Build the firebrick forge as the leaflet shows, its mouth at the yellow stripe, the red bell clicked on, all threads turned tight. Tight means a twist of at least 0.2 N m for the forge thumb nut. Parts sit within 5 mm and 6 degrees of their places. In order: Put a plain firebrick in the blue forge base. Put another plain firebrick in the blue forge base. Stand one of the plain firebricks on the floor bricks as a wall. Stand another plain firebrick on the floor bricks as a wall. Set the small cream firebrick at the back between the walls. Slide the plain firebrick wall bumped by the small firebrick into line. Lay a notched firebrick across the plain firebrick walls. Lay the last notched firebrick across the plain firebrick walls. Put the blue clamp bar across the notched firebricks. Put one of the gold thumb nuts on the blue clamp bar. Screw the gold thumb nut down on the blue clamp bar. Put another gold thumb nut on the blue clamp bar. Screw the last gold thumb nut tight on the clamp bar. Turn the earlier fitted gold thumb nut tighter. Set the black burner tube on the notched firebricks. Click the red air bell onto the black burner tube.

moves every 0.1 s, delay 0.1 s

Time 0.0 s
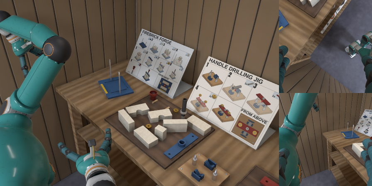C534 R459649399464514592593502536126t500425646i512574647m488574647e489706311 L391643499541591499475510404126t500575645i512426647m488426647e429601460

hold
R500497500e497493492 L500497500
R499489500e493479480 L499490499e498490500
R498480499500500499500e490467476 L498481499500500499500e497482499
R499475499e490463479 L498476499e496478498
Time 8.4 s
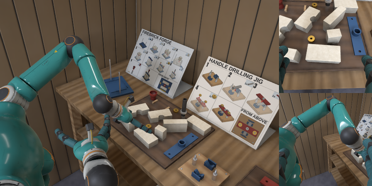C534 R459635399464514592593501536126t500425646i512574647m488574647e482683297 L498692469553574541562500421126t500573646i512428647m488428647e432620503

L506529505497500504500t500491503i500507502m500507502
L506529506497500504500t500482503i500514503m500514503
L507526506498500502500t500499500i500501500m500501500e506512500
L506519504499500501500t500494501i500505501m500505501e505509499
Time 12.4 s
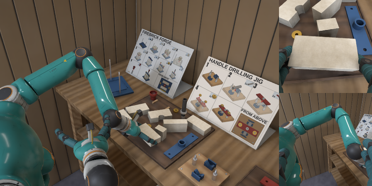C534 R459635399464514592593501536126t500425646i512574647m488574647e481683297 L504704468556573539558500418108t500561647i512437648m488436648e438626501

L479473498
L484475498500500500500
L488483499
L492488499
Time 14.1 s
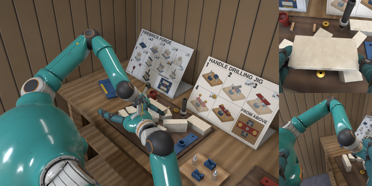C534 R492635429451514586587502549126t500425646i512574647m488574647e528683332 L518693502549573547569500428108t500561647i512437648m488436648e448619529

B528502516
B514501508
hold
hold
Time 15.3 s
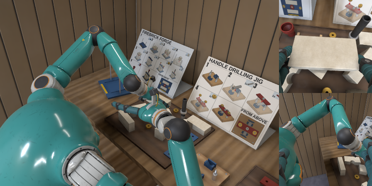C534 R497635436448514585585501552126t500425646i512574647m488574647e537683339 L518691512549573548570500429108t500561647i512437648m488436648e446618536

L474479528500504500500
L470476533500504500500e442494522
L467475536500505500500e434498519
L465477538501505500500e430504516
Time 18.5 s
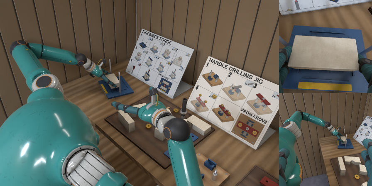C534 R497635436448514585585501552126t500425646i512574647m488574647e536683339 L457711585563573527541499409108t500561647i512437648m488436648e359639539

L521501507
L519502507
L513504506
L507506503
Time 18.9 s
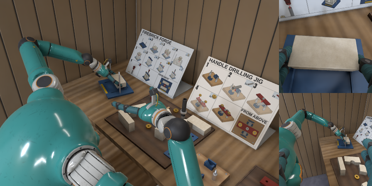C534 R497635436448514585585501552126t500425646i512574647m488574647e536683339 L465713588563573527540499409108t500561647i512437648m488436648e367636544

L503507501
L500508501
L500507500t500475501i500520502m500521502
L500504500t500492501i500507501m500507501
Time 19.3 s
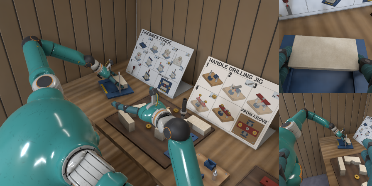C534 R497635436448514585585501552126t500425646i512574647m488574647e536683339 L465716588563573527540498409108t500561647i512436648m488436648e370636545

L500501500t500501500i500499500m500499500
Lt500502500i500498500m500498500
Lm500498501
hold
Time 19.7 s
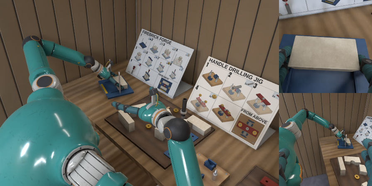C534 R497635436448514585585501552126t500425646i512574647m488574647e536683339 L466716588563573527540499409113t500564647i512434648m488434648e370636545

hold
hold
Li500502500
Lm500501500
Lt500500501
hold
Li500502501m500501500
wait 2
L493497497t500499500
L485492493i500503501
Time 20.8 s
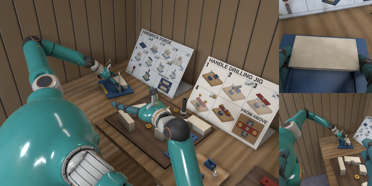C534 R497635436448514585585501552126t500425646i512574647m488574647e536683339 L465716588563573527540499408113t500565647i512435648m488433648e368636545

L478487490
L474485489500501500500m500502500
L475483487t500500499i500500499
L481479484t500504499i500497499m500499499
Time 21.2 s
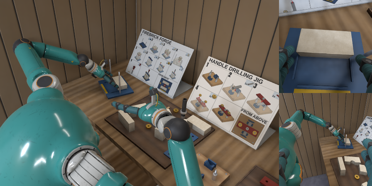C534 R497635436448514585585501552126t500425646i512574647m488574647e536683339 L455710583564572527540499408111t500564647i512437649m488435648e356638536

L498473480t500505499i500495499m500497499
L515467477i500495499
L525463475i500497499m500498499
L528462474t500501499i500498499
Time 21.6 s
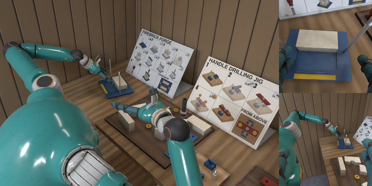C534 R497635436448514585585501552126t500425646i512574647m488574647e536683339 L457698574564573527540499408118t500569646i512433648m488433647e352638533

L528461473e514500511
L529461473m500499500
L530462472
L531465472499499500500
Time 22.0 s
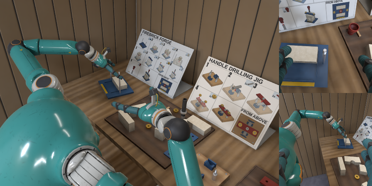C534 R497635436448514584585501552126t500425646i512574647m488574647e537683339 L469681563563573527540499408120t500569645i512432647m488432647e360636539

L534469470
L537473468499499501500
L539479467499498502500
L541484466499498502500
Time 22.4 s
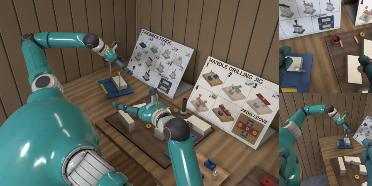C534 R497635436448514585585501552126t500425646i512574647m488574647e537683339 L484668550562574527542499409120t500569645i512432647m488431647e378629547

L542490466499498503500e559480510
L543495465498497503500e563479504
L544498465498497503500e564480498
L543500465498497503500
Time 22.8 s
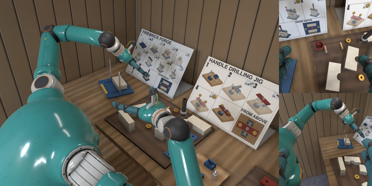C534 R497635436448514585585501552126t500425646i512574647m488574647e537683339 L503664535557577528546499411120t500569645i512432647m488431647e405621549

L543500465498497503500
L543500466498497504500
L543500466498497504500
L543499465498497503500e555490473
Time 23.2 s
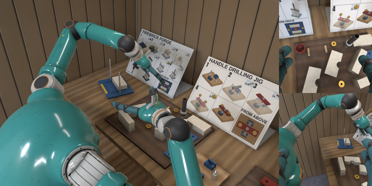C534 R497635436448514585585501552126t500425646i512574647m488574647e537683339 L521664521551581528550499413120t500569645i512432647m488431647e432616543

L543499465498497503500
L543499466498497503500
L543501466498497503500
L543501466498497503500
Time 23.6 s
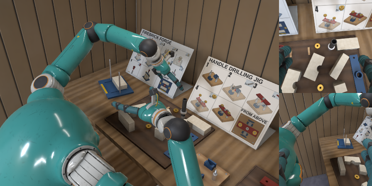C534 R497635436448514585585501552126t500425646i512574647m488574647e536683339 L540664506545585528554499416120t500569645i512432647m488431647e454615528

L542505466498497503500
L542511468498496503500
L538523473497496503500
L533534479497496504500
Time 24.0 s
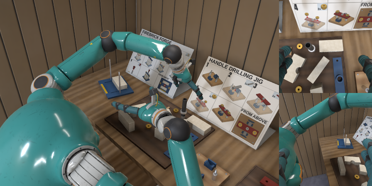C534 R497635436448514585585501552126t500425646i512574647m488574647e536683339 L559668492538588528559500419120t500569645i512432647m488431647e473620509

L524544489497496504500
L516550496498496503500
L510552501498497502500
L507549503498497502500
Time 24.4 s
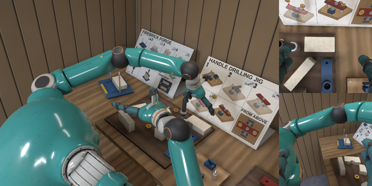C534 R497635436448514585585501552126t500425646i512574647m488574647e537683339 L568688487531591526564500423120t500569645i512432647m488431647e481634500

L505542505498498501500
L504534505499499501500
L502524505
L501516505500499500500
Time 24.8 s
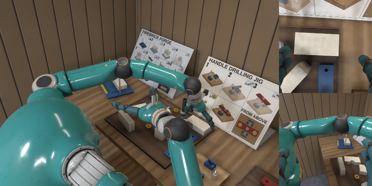C534 R497635436449514585586501552126t500425646i512574647m488574647e536683339 L570705489528593525566500425120t500569645i512432647m488431647e483643499

L500507504
hold
L500500500
hold
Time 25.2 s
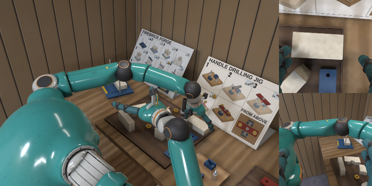C534 R497635436448514585585501552126t500425646i512574647m488574647e536683339 L570707490528593525566500425120t500569645i512432647m488431647e483644499

L500501501
L501503506
L501506510
L501507511500501500500
L501507509
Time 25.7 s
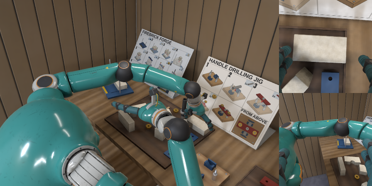C534 R497635436448514585585501552126t500425646i512574647m488574647e536683339 L570710493528593525566500425120t500569645i512432647m488431647e483645500

L501507506
L502507504
L502508503
L501508503
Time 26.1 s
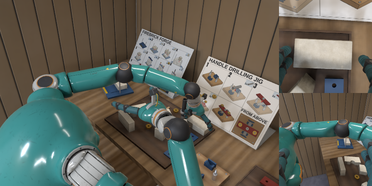C534 R497635436448514585585501552126t500425646i512574647m488574647e536683339 L571713496528593525566500424120t500569645i512432647m488431647e483648501

L501509503
L502510502t500495500i500504500m500504500
L502510502m500505500
L502508502t500495500i500504500
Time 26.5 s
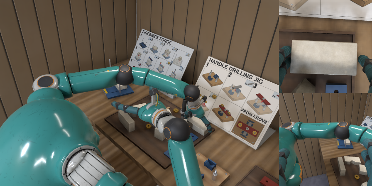C534 R497635436448514585585501552126t500425646i512574647m488574647e536683339 L572717497528593525566500425114t500565646i512434647m488434647e484650500

L501505501i500499500m500499500
Lt500498500
Lt500491502i500510502m500510502
Lt500477503i500521503m500522503
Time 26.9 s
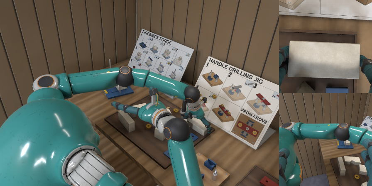C534 R497635436448514585585501552126t500425646i512574647m488574647e536683339 L572718497528593525565500424111t500563646i512434647m488434647e484651500

Lt500466501i500530502m500530502
Li500527502
Lt500466500i500528502m500528502
Lt500465500
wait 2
L500492498
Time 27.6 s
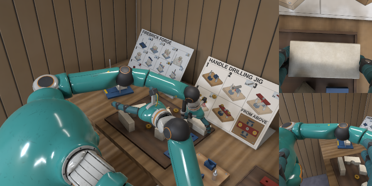C534 R497635436448514585585501552126t500425646i512574647m488574647e536683339 L572718497529593525565500424107t500562646i512437647m488437647e484651500

L500484495
L498476492
L495472491t500467500i500527502
L491465489500501500500
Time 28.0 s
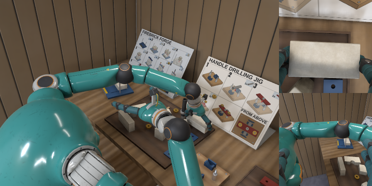C534 R497635436448514585585501552126t500425646i512574647m488574647e536683339 L571709494529593525565500424107t500562646i512437647m488437647e483646500

L487459487
L484454486500502500500e491466508
L482452485500503500500e489464507
L482451484
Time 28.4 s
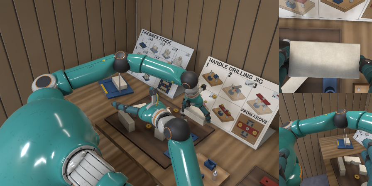C534 R497635436448514585585501552126t500425646i512574647m488574647e536683339 L564690488530592524563500423107t500562646i512437647m488437647e479632504

L481451484499502501500
L478451487500503501500
L474453492
L467459500500502500500
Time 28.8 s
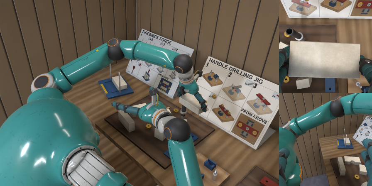C534 R497635436448514585585501552126t500425646i512574647m488574647e536684339 L555669483530592523561500421107t500562646i512437647m488437647e473619506

L461466509500503500500
L457477520500503501500
L456487527500503501500
L456495531
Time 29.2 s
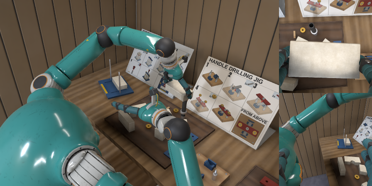C534 R497635436448514585585501552126t500425646i512574647m488574647e536684339 L537658489531592522557500418107t500562646i512437647m488437647e459611521

L456499532499502501500e458497537
L456501533500502501500
L455500534500502500500
L456499533500502500500
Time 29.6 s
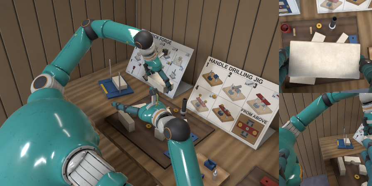C534 R497635436448514585585501552126t500425646i512574647m488574647e537683339 L518658503532592521555500416107t500562646i512437647m488437647e440611536

L456501533500502501500
L457501533500502501500
L457500533500502501500e447508517
L456500533500502501500
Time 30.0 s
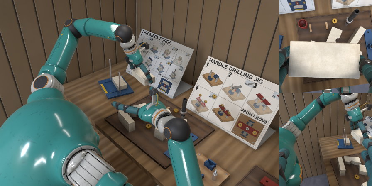C534 R497635436448514585585501552126t500425646i512574647m488574647e536684339 L498658517533592519552500414107t500562646i512437647m488437647e417615546

L456500533500502501500
L456502534500502501500
L458505534500502501500
L461510536501502500500
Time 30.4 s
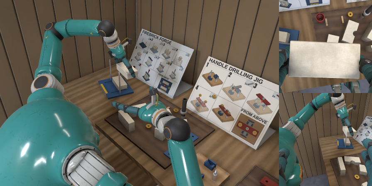C534 R497635436448514585585501552126t500425646i512574647m488574647e536684339 L479660532533593518549500413107t500562646i512437647m488437647e393622549

L465516538501502500500
L470523538500502501500
L474528538500502501500
L479533537500502500500
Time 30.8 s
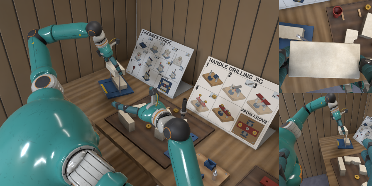C534 R497635436448514585585501552126t500425646i512574647m488574647e537684339 L466669548533593517546500411107t500562646i512437647m488437647e374630545

L483536537500502500500
L485537536501502500500e483509493
L486538536501502500500
L487538535500502500500
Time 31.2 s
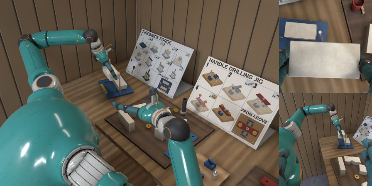C534 R497635436448514585585501552126t500425646i512574647m488574647e537683339 L459686564534593516543500410107t500562646i512437647m488437647e365633542

L486538535500502500500
L487536533501502500500
L489534529
L494531523500501500500
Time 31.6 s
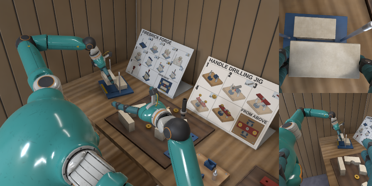C534 R497635436449514585586501552126t500425646i512574647m488574647e537683339 L453702578534593515540500408107t500562646i512437647m488437647e365634542

L498526516500501500500
L501520509
L502514504
L502507501
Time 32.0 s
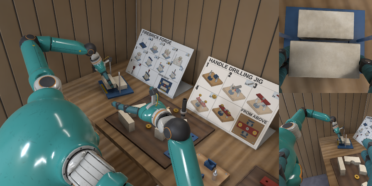C534 R497635436449514585585501552126t500425646i512574647m488574647e537683339 L453711583534593515539500408107t500562646i512437647m488437647e368634544

hold
hold
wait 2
L503502502499500500500
L507505504
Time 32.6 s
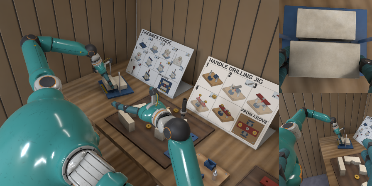C534 R497635436448514585585501552126t500425646i512574647m488574647e537683339 L453712583534593515539500408107t500562646i512437647m488437647e369634544

L506507503499500500500
L503507502
L501507500
L500507500t500475501i500520502m500521502
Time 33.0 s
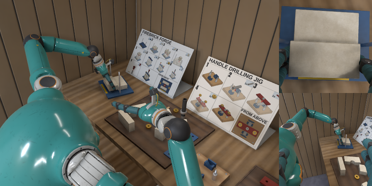C534 R497635436448514585585501552126t500425646i512574647m488574647e537683339 L455715584534593513539499408107t500562646i512437647m488437647e372634546

L500505500t500492501i500507501m500507501
Lt500501500i500499500m500499500
Lt500502500i500498500m500498500
Lt500503500i500497500m500497500
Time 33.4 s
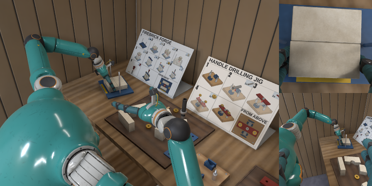C534 R497635436448514585585501552126t500425646i512574647m488574647e537683339 L455717584534593514539499408112t500564646i512435647m488435647e372635546

Lt500503500i500496500m500496500
hold
Li500500501
Lt500502500i500501500
Lt500502500i500501500
Lt500502500i500499500
hold
Li500499500
hold
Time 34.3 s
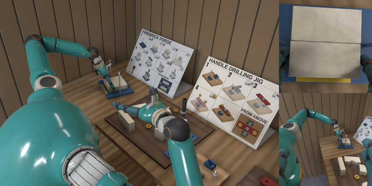C534 R497635436448514585585501552126t500425646i512574647m488574647e537683339 L455717584535593514539499408121t500570646i512431647m488431647e372635546

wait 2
L497492499
L493484496
L492478488
L494477480t500496500i500503500m500504500
L501482469t500488499i500511499e485502492
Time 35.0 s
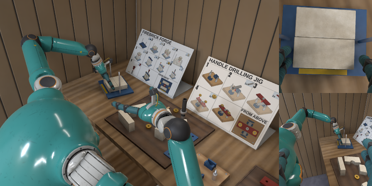C534 R497635436448514585585501552126t500425646i512574647m488574647e537683339 L452710580535593514539499408121t500570646i512431647m488431647e366634543

L508489460t500489500m500499500e492503496
L514492457t500491500i500510500m500497500e499501500
L517494458500501499500t500495500i500512500
L522495459500503497500t500495500i500512500
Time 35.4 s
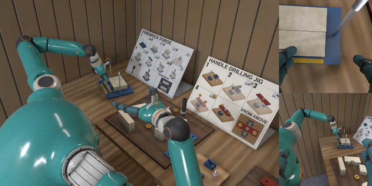C534 R497635436448514585585501552126t500425646i512574647m488574647e537683339 L457704563535593514539499408103t500558646i512443647m488431647e365634542

L525495461501503497500t500495500i500511500
L528495463501504497500t500495500i500512500
L531496465501505496500t500495500i500512500
L534497467501505495500t500495500i500512500
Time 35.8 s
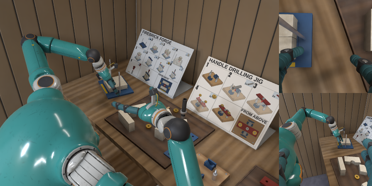C534 R497635436448514585585501552126t500425646i512574647m488574647e537683339 L468702547540591513534499406091t500552646i512457647m488431647e374633546

L534497468502505495500t500495500i500505500
L534496468502506495500t500495500i500505500
L535496468501506495500t500495500i500504500e538495509
L535496468501505494500t500494500
